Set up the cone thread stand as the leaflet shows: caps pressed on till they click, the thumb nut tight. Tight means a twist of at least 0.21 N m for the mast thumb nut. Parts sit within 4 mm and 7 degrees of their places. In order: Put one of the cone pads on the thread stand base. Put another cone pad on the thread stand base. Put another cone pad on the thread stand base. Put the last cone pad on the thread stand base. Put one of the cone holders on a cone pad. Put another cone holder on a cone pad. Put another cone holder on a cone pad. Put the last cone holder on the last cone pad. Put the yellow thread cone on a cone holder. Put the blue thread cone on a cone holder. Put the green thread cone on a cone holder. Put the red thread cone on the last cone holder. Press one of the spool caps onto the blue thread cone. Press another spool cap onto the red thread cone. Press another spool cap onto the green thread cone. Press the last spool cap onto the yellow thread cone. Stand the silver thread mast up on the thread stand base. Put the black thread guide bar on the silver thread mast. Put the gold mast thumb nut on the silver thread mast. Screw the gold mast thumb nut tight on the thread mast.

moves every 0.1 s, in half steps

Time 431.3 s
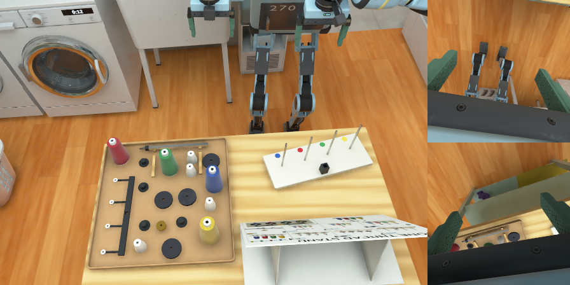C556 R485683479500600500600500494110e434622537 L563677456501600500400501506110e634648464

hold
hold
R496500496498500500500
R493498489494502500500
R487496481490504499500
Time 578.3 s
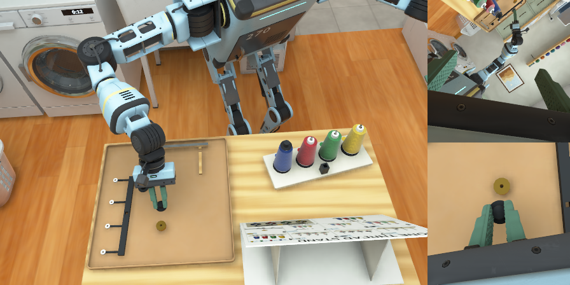C556 R445734357504586450400499491017e400674446 L629674415409538485480427434110e649674491

R587470563500496500500
R589470563502496500500
R589472563502496500500
R590470561500496498500
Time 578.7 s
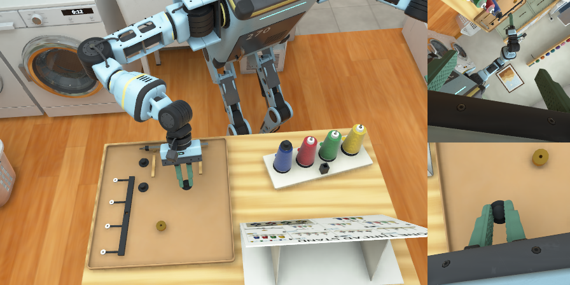C556 R464728371505586450401499489017e401674445 L629674415409538485480427434110e649674491

R590470559500496500500
R592470557502496500500
R594470554502496500500e538490445
R594470550500496500500e549482438
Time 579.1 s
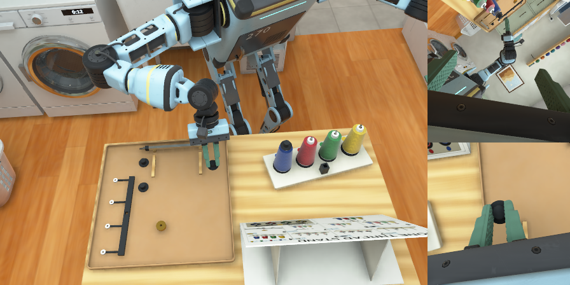C556 R485721383507587450401500486017e407673436 L629673415409538485480427434110e649673491

R597470544500496500500e559478432
R597472540500496500500
R601470538500496500500
R604470534500496500500
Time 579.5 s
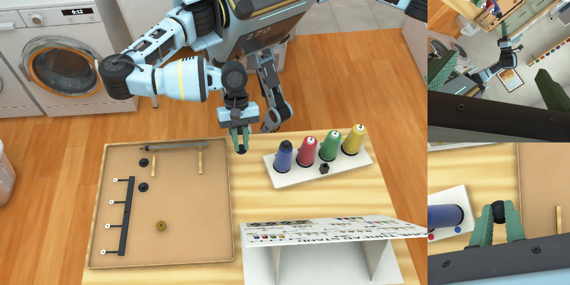C556 R503715390508586450401500483017e422669421 L629674415409538485480427434110e649674491

R604470530500496500500e605476438
R604470528500496500500e606468448
R604470528500496500500
R604470528500496500500
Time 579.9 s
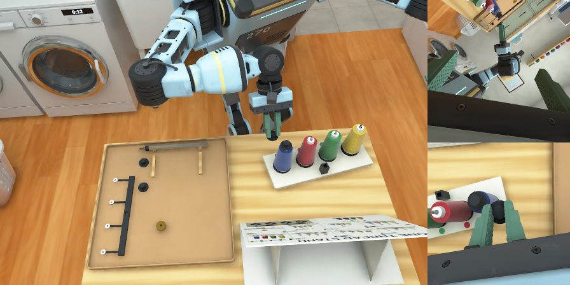C556 R529708398510587451402500480017e446662409 L629673415409538485480427434110e649673491

R602474528500496500500
R604472526e612474485
R598482526498496500500e601478494
R571510520e573498496
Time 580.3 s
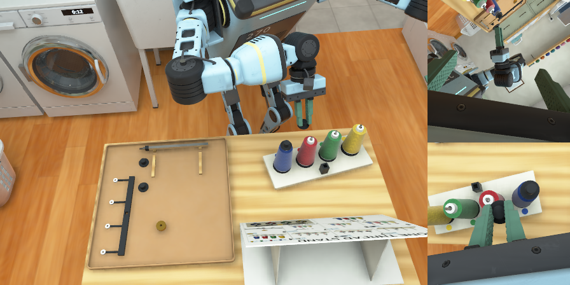C556 R551704404511587451403499477017e470658406 L629674415409538485480427434110e649673491

R537534511500496498500e538516499
R514528503
hold
R500504500
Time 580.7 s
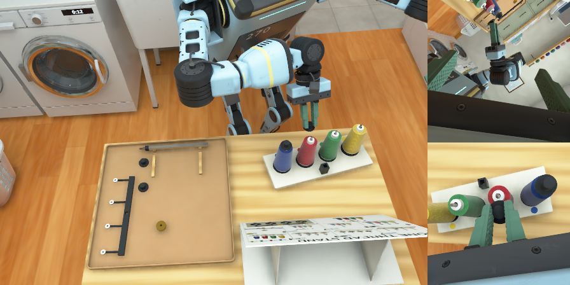C556 R554708404512587451403500476017e475660405 L629674415409538485480427434110e649673491

hold
R500500498
R504500480
R507502464502500498500
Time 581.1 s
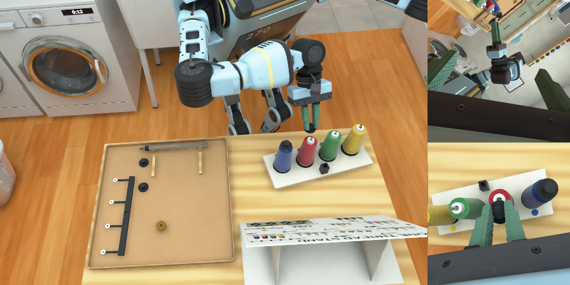C556 R554708401512587452403500476017e475661405 L629674415409538485480427434110e649673491

R507512466
R506518478
R505520490
R502522498
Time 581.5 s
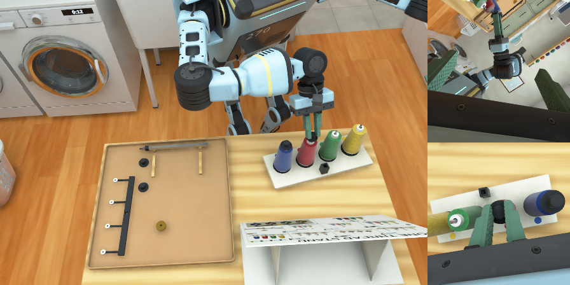C556 R555712397513587452403501476017e474663405 L629674415409538485480427434110e649673491

R500524502
R500524500
R500526500
R498532500502500500500
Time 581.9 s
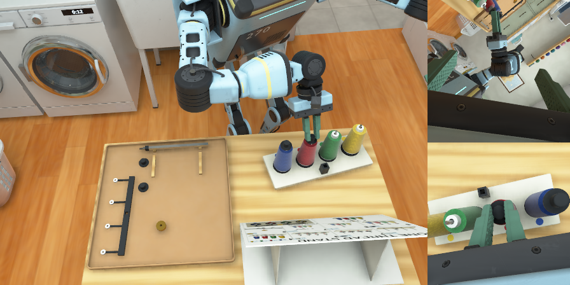C556 R555715397513586450403501476017e474665405 L629673416409538485480427435110e649673491

R498534502
hold
hold
R500516500
R500504500
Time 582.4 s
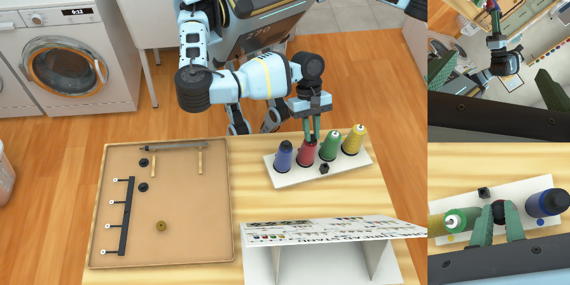C556 R555715397514586451403502476017e474666405 L629674416409538485480427434110e649673491

R500502500
R500500500
hold
hold
hold
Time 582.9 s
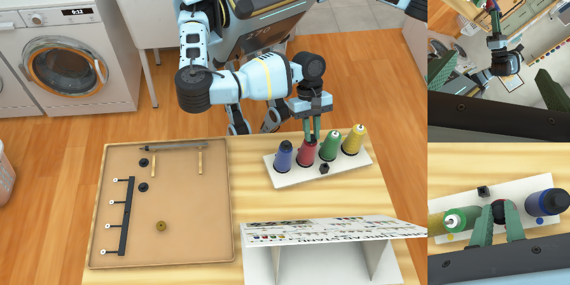C556 R555715397513587452403502476017e474665405 L629674415409538485480427434110e649673491

hold
R498500500
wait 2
R498500500500500500517
R498498504
R494482520
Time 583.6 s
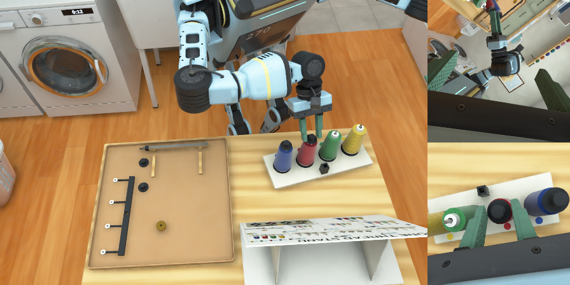C556 R555715398513587452403502476034e474665405 L629674415409538485480427434110e649673491

R489460533
R476444528500494502500
R459444511498488504500
R432474493500486502500
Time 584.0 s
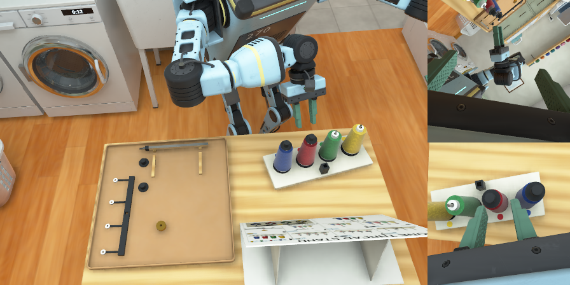C556 R548703403515586452405500470034e469660405 L629674415409538485481427434110e649673491

R411508483500486502505e393506512
R401526478502484500500
R403526480502484500497
R403526480500486500500
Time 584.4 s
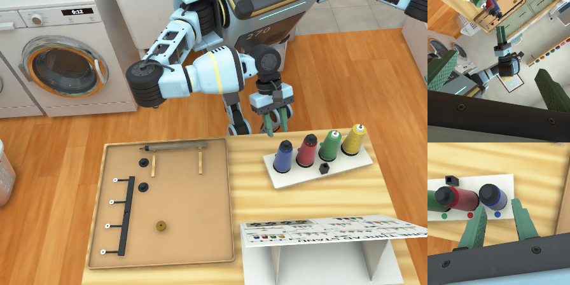C556 R527708398520587454409500460036e444664410 L629674415409538485480427434110e649673491

R403526480500486500500
R401526480502486500500
R401526480502486500500
R401526480500486500500
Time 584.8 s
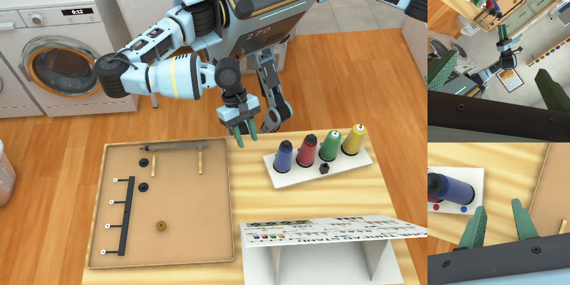C556 R506714394525587457413500450036e419670424 L629674415409538485481427434110e649673491

R403524480500486500500
R401526480500484500500
R401526478500484500500
R401526478500486500500
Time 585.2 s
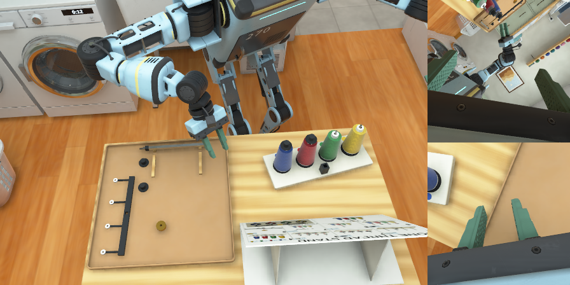C556 R484720389530586459420500441036e401673444 L629674415409538485481427434110e649673491

R401526480502486500500e456506581
R401526480502484500500e464506573
R403526478500484500500e473508564
R401524478498486500500
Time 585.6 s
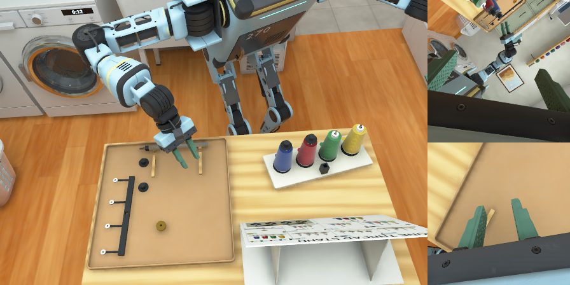C556 R463725385534586463427500432036e393674461 L629673415409538485480427435110e649673491

R403526480500486502500
R401526480500484502500
R401526478500484500500e494508522
R401526480500486500500e497512514
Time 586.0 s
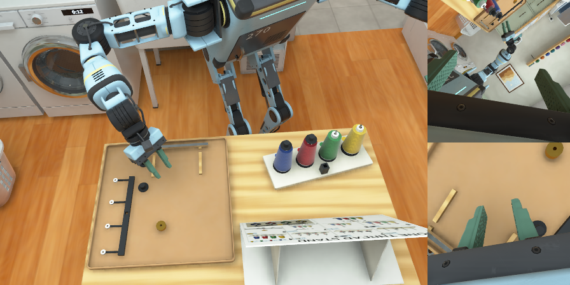C556 R441730381538586467435500424036e391674468 L629674415409538485481427434110e649673491

R405526481500486502500e500506504
R419522484500488502500e500504496
R441516489500490500500
R466506493
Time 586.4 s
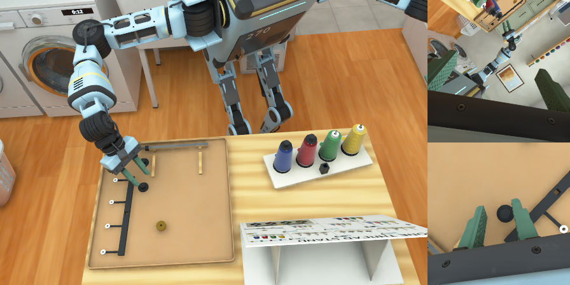C556 R425734378541586470441500419036e391676469 L629674415409538485480427434110e649673491

hold
hold
hold
R500528500
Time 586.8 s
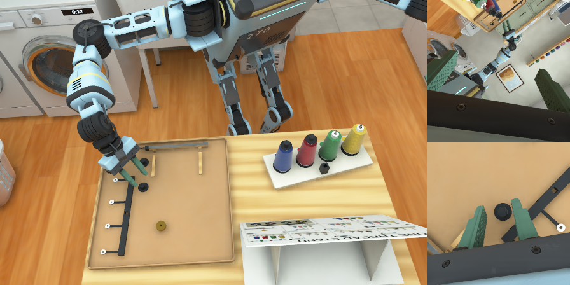C556 R425735378541586470441500419036e391676469 L629674415409538485480427434110e649673491

R500554500
R500560500
R502550500
R500530500500500502500
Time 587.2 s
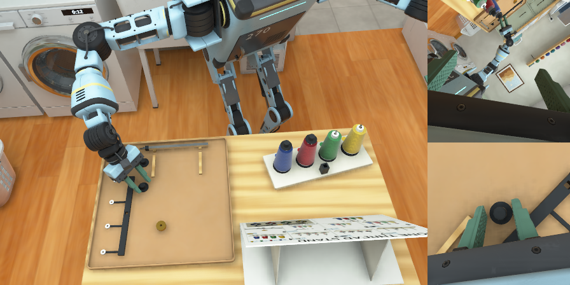C556 R425747378540587471441500419036e392676466 L629674415409538485480427434110e649673491

hold
hold
hold
R500500500500500500464
hold
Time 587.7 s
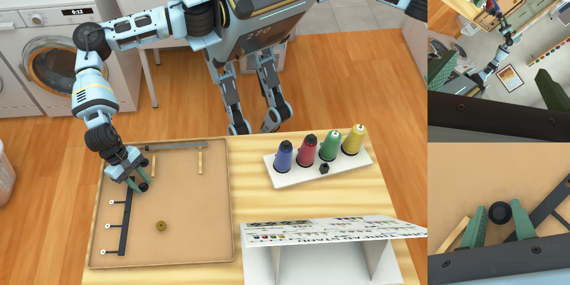C556 R425747377540587470441500419034e392676466 L629674415409538485480427434110e649673491

hold
hold
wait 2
R500492500
R500476500e495504508
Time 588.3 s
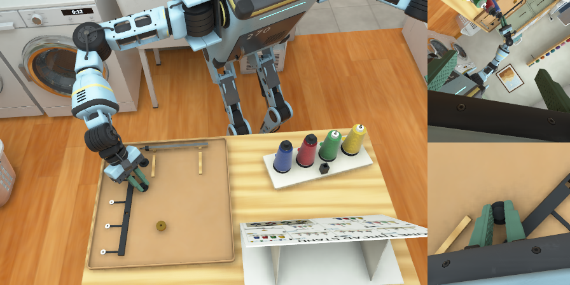C556 R425746377540587470441500419017e392675466 L629674415409538485480427434110e649673491

R500466500e497504510
R500466500e497502508
R502476500
hold
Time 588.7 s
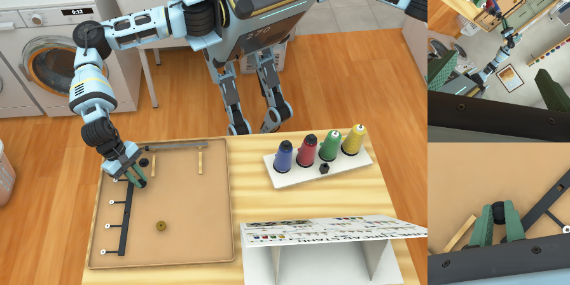C556 R425740378540587470441500419017e391676468 L629674415409538485480427434110e649673491

R500498500
hold
hold
R528492506500504500500e502512506
R557482513500508500500
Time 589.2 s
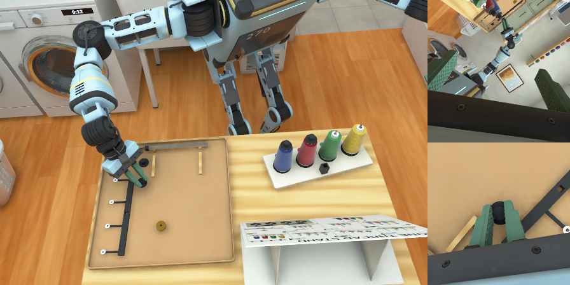C556 R427739378540587470440500420017e391677468 L629674415409538485480427434110e649674491

R581472518500510500500
R595468519500510498500
R601470522500512498500
R601470522500512500500e506496478
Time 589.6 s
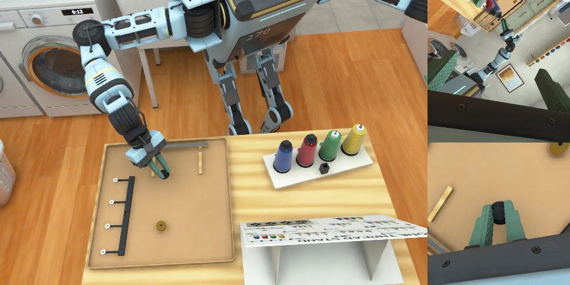C556 R447733382537587467434500425017e391675468 L629674415409538485480427434110e649674491

R601468522500512500500e508502469
R599468522500512498500
R599466520500512498500
R599468522500512500500
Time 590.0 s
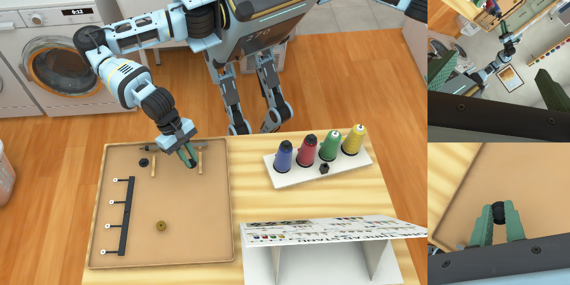C556 R468726387534587464427500431017e394675459 L629674415409538485480427434110e649674491

R601468522500514500500
R601468522500514500500
R599468522500512500500
R597470520500512500500
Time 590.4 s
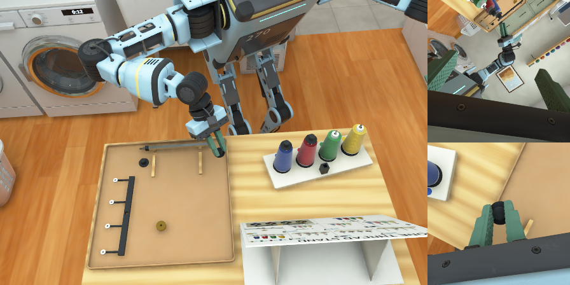C556 R490719391530587460421500439017e403674442 L629674415409538485480427434110e649674491

R601468520500512500500e576486404
R601468522500512500500e590476407
R599468522500512500500e599476413
R599470522500514500500e609474420
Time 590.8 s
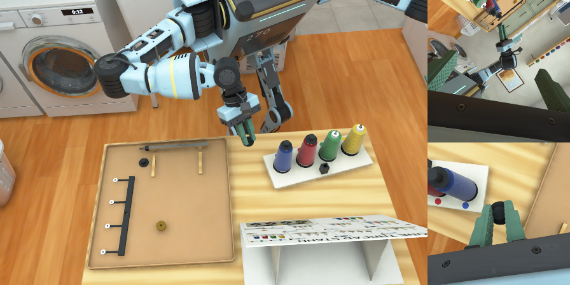C556 R512712396527587458416500446017e421670422 L629674415409538485480427434110e649674491

R601468522498514500500e614470429
R601466520498512500500
R599470522500512500500
R599470522500512498500
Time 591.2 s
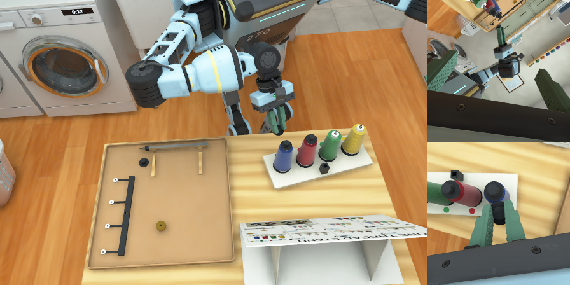C556 R534706401522587456411500455017e447664409 L629674415409538485480427434110e649674491

R601468522498512498500e624466478 Le500500498
R601466522498512500500
R599468522500512500500
R599476522500514500500
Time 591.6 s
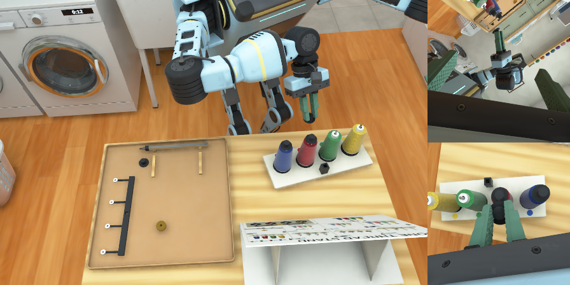C556 R556699405518587454407500463017e473657406 L629674415409538485480427434110e649674491

R591504519498516500500
R581532516498516498500e595502515
R549552510498514498500e560518509
R520552504500508498500e528524502
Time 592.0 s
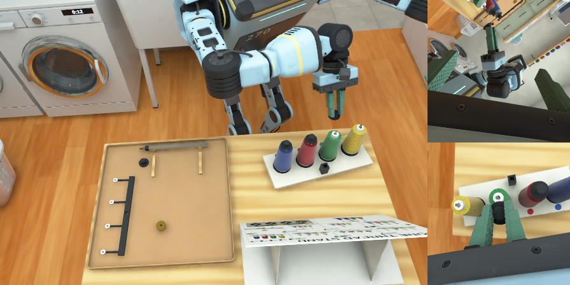C556 R572703409513587451403500474017e493658409 L629674415409538485480427435110e649674491

R502536500500504500500e506522498
R500512500e504504500
hold
R500500502
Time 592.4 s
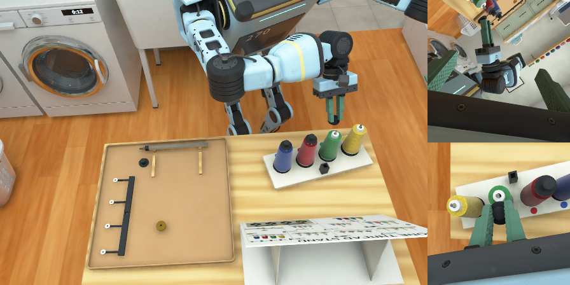C556 R573708409512587451403500476017e495660408 L629674415409538485480427434110e649674491

R500500498
R504500480502500498500
R509504465
R509512467502500498500
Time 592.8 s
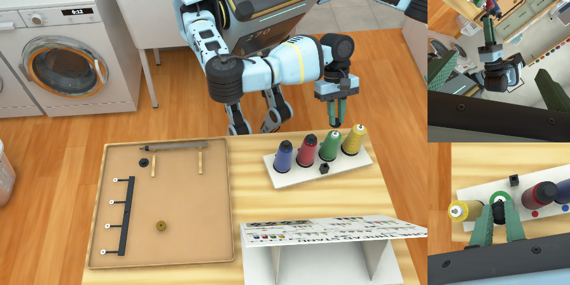C556 R573708405512587452403501476017e494661408 L629674415409538485480427434110e649674491

R506520476
R503522488
R500522498
R500522500500500498500
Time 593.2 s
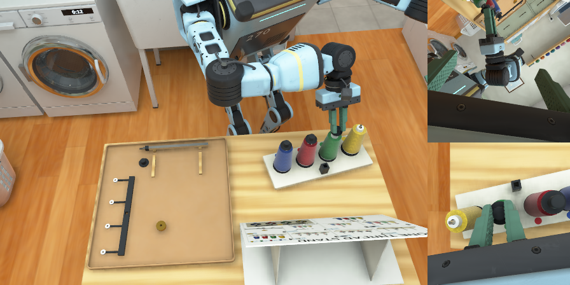C556 R574713402513587453403501476017e494664408 L629674415409538485480427434110e649674491

R500524500
R500526500
R500532502
hold
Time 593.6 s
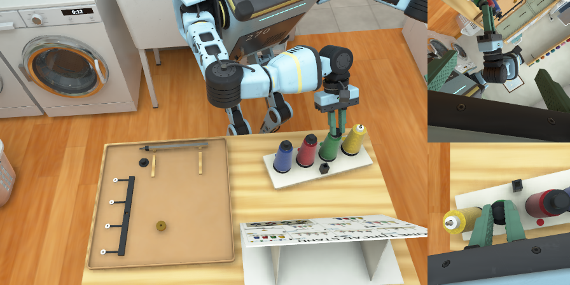C556 R574715402514586451403502476017e493665407 L629673416409538485480427435110e649674491

R498532502
hold
hold
R500516502
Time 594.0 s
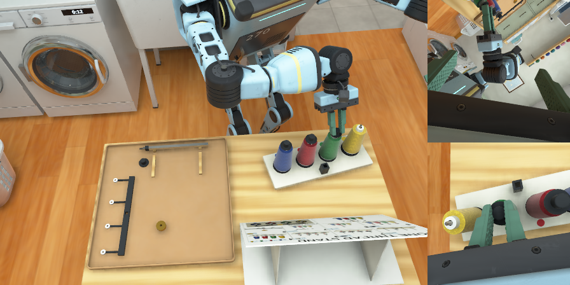C556 R574715402514586451403502476017e493665407 L629674416409538485480427434110e649674491

R500502502
R500500502
hold
R500498502
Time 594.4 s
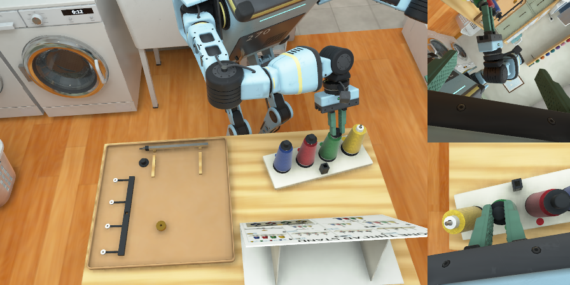C556 R574715402514587452403502476017e493665407 L629674415409538485480427434110e649674491

hold
R500498502502500502517
R500500502
R498498504500500500500
R494480520
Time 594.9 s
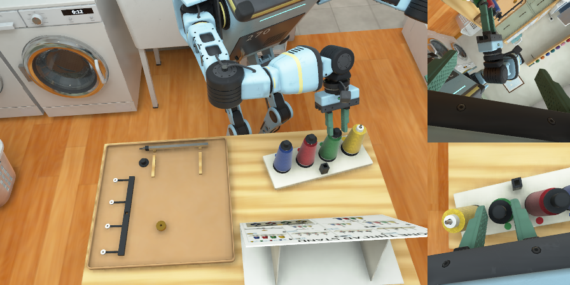C556 R574715403513587453403502476034e494665407 L629674415409538485480427434110e649674491

R487458535500504500500
R470444526498512502500
R448444504498520504500
R421470486498524502505e446480492
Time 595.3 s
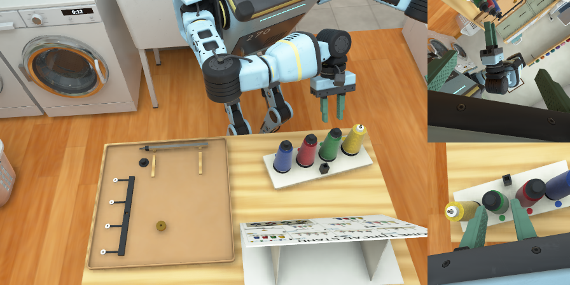C556 R568704407508587451401500484034e491659408 L629674415409538485481427434110e649674491

R399502478500524500500e421492488
R390518473502524500500e406482493
R390520473502524502497e408488497
R390518475500524502500e410500501
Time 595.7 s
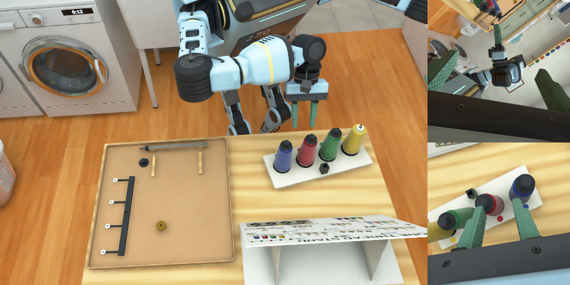C556 R545706402499587450400500501036e473657406 L629674415409538485480427434110e649674491

R389520477500524500500
R391520477500522500500
R392518475500524500500
R391518479502524502500
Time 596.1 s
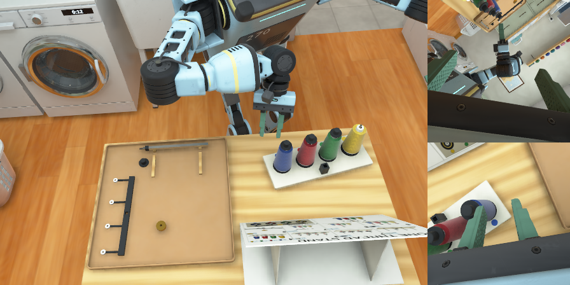C556 R521710397491586451402501519036e451660408 L629674415409538485480427434110e649674491

R389520483502524502500e403514531
R389520487500524500500
R388518489500524500500
R388518495500524500500
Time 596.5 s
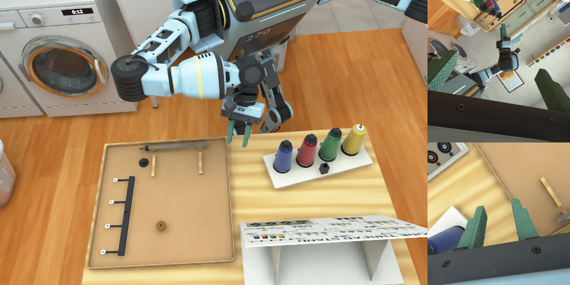C556 R497714394482587454407500536036e430665416 L629674415409538485481427434110e649674491

R390518499500524500500
R389518503500524502500
R389520507500522502500
R391520510500522500500
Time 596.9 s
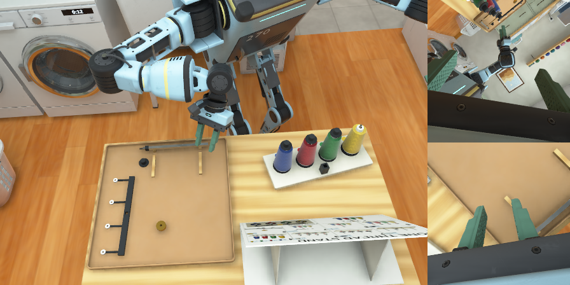C556 R473718395474587457414500552036e411671431 L629674415409538485481427434110e649674491

R389518511500524500500
R389518513500524500500
R391518514500524500500
R391518512500522500500
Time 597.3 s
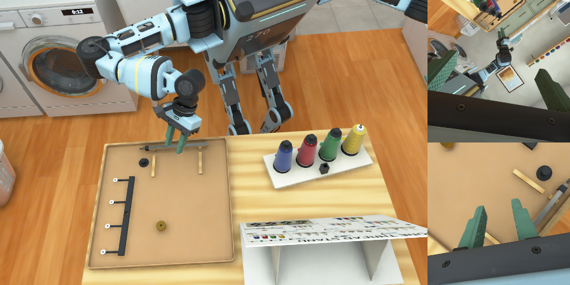C556 R448722397467587462425500566036e397676451 L629674415409538485481427434110e649674491

R391520512500522500500e463518591 Le500498500
R391524514500524500500e473518588
R399532512500526500500e482514573
R431544511500522502500e491504541
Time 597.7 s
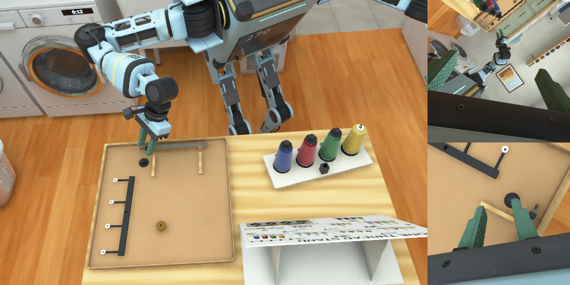C556 R425728400461587469438500579036e391679470 L629674415409538485480427435110e649674491

R465548505500516502500e497500514
R488532501
R498512500500502500500
hold
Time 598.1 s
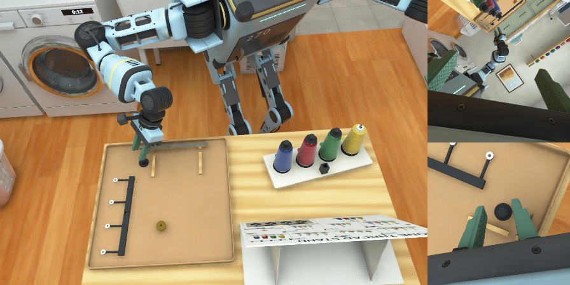C556 R420735401458586472444500583036e391679471 L629674415409538485480427434110e649674491

hold
R500526502
R498552502
R498558502
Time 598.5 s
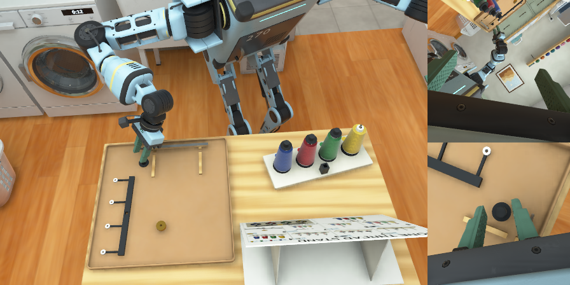C556 R420740401458586472444500583036e391679471 L629674415409538485480427434110e649674491

R500550502
R502528502
hold
R500500500
